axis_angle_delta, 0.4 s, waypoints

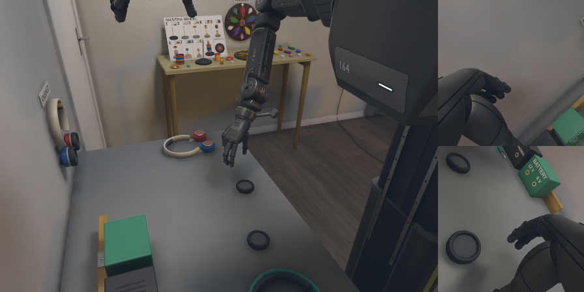R 263 -294 84, 0 -1 -100, 77 64 0, 67, tips 13 -1 105, 20 79 105, 5 79 105, -9 34 55, -18 33 50. L 474 -29 528, 0 0 -100, -100 0 0, 81, tips 13 10 103, 18 -89 104, 3 -90 105, -11 -90 102, -24 -88 86. Base. Camera 495 452 587, -20 -84 -51, -97 23 0

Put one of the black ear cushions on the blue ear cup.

right position: -1.2 4.6 -1.4; rotation: 0.01 0.01 1.00 23.7; gripper: 6.7; thumb: 0.0 0.0 0.0; index: 0.0 0.0 0.0; middle: 0.0 0.1 0.0; ring: 0.0 0.0 0.0; little: 0.0 0.0 0.0
left position: 0.0 0.0 0.0
base: 0.0 0.0 0.0
